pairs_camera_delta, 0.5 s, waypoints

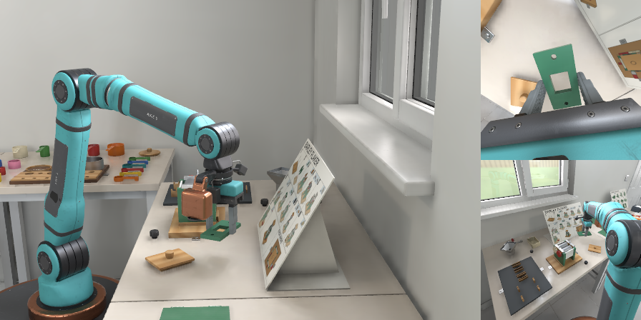R -49 169 1409, 3 97 25, 89 9 -44, 55. Camera 586, -2 -97 -24

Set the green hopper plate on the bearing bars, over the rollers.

position x=-48 y=-134 z=+163 rotation rx=+0.8 ry=-15.9 rz=-3.4 grip=-10
